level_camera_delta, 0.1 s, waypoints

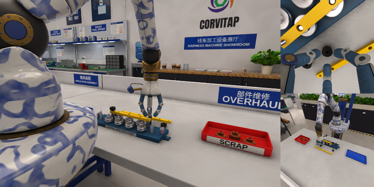R 44 247 681, 0 100 0, 13 0 99, 30, tips 0 -24 146, 20 11 147, -20 11 146. Base. Camera 1111, 0 22 98, 100 0 0

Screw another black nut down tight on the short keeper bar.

R500507500500500500503t500498500i502502500m497502500 B500500500
